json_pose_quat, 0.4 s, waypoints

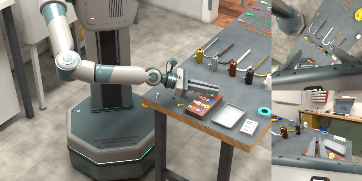R 597 396 59, 20 95 -23, 97 -22 -5, 11. L 343 491 299, 0 0 -100, 0 100 0, 128. Camera 1994 -62 1171, -79 8 -61, 12 99 -3
{"right": {"position": [0.597, 0.396, 0.059], "rotation": [0.402, -0.622, -0.478, -0.472], "gripper": 0.011}, "left": {"position": [0.343, 0.491, 0.299], "rotation": [0.001, 0.000, -1.000, 0.001], "gripper": 0.128}}

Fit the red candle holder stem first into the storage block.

{"right": {"position": [0.598, 0.396, 0.057], "gripper": 0.009}, "left": {"rotation": [0.000, 0.000, -1.000, 0.000]}}
